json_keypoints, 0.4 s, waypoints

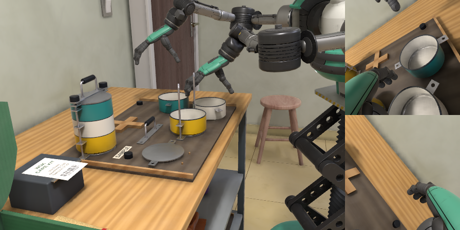R 618 -237 1002, 0 1 -100, 100 -7 0, 96, tips 15 -26 114, 21 120 115, 4 121 116, -13 121 113, -29 118 92. L 450 -122 908, 0 0 -100, -99 15 0, 96, tips 15 27 114, 21 -121 115, 4 -121 116, -12 -122 112, -28 -115 94. Base. Camera 649 1037 1241, -6 -94 -33, -100 8 -5
{"right": {"points": [618.0, -237.9, 1122.5, 560.0, -232.9, 1002.6, 675.7, -241.4, 1002.4], "thumb": [15.0, -26.5, 114.5], "index": [21.2, 120.4, 115.0], "middle": [3.6, 121.1, 116.0], "ring": [-12.8, 121.4, 112.7], "little": [-28.6, 117.6, 91.9]}, "left": {"points": [450.1, -122.0, 1027.7, 392.3, -113.6, 907.9, 507.1, -130.5, 907.5], "thumb": [14.9, 27.3, 114.4], "index": [20.9, -120.6, 114.8], "middle": [3.9, -121.0, 116.2], "ring": [-12.5, -121.6, 112.3], "little": [-27.9, -114.7, 94.5]}, "base": [0.0, 0.0, 0.000]}

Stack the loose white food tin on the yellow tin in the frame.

{"right": {"points": [618.0, -237.8, 1122.6, 560.0, -232.8, 1002.6, 675.7, -241.4, 1002.5], "thumb": [14.9, -26.7, 114.4], "index": [21.1, 120.5, 115.4], "middle": [3.6, 121.9, 115.8], "ring": [-12.7, 121.6, 112.6], "little": [-28.9, 117.5, 91.7]}, "left": {"points": [451.1, -120.8, 990.5, 393.3, -112.5, 870.7, 508.1, -129.4, 870.3], "thumb": [14.9, 27.4, 114.3], "index": [20.9, -120.3, 115.6], "middle": [3.9, -120.8, 116.3], "ring": [-12.6, -121.8, 112.0], "little": [-28.8, -117.3, 91.8]}}
